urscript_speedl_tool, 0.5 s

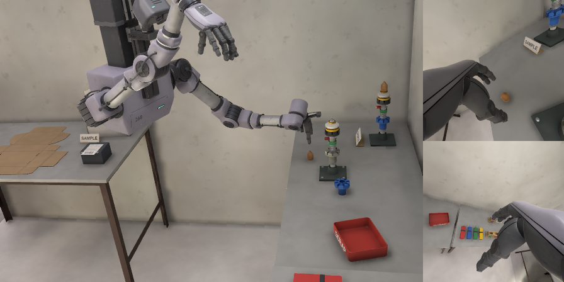R -33 371 1305, 0 100 0, 77 0 -64, 96, tips 15 -12 123, 26 105 124, 5 106 125, -16 106 122, -40 102 103. L 330 1029 2016, 12 99 -2, -18 0 -98, 78, tips 15 0 124, 25 -93 125, 5 -94 125, -11 -40 66, -27 -38 59. Base. Camera 1912, -6 44 90, 99 13 0

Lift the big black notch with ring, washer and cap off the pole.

speedl(in_tool([0.000, 0.000, 0.000, 0.00, 0.00, 0.00]), a=5) # right
rq_move(0) # right
set_thumb([0.000, 0.000, 0.000]) # right
set_index([0.000, 0.000, 0.000]) # right
set_middle([0.000, 0.000, 0.000]) # right
set_ring([0.000, 0.000, 0.000]) # right
set_little([0.000, 0.000, 0.000]) # right
speedl(in_tool([0.097, 0.151, -0.149, -0.06, 0.35, 0.21]), a=5) # left
rq_move(43) # left
set_thumb([0.000, 0.000, 0.000]) # left
set_index([0.000, 0.000, 0.000]) # left
set_middle([0.000, 0.000, 0.000]) # left
set_ring([0.000, 0.000, 0.000]) # left
set_little([0.000, 0.000, 0.000]) # left
set_base([0.000, 0.000, 0.000])
